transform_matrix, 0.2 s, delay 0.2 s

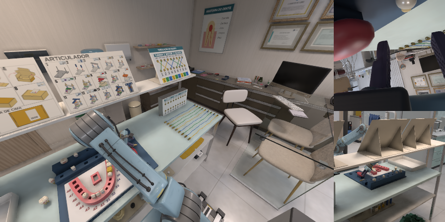R 551 -49 69, -22 -59 -78, 86 -49 13, 45. Base. Camera 5 124 697, 61 -57 -56, -68 -73 0
matrix: 0.452 0.865 -0.219 0.551 0.644 -0.487 -0.591 -0.049 -0.617 0.126 -0.777 0.069; gripper: 0.045
base: 0.000 0.000 0.000

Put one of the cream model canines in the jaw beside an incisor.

matrix: 0.450 0.866 -0.216 0.550 0.645 -0.483 -0.592 -0.049 -0.617 0.127 -0.776 0.063
